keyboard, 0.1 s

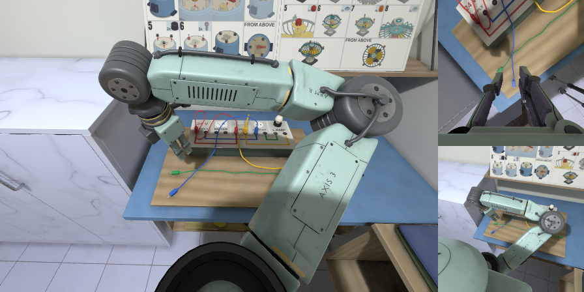R -112 348 330, 10 96 27, 74 11 -66, 32. Base. Camera 1348, 0 72 70, 100 0 0

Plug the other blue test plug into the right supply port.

> a10 f14 s8 k4 j2
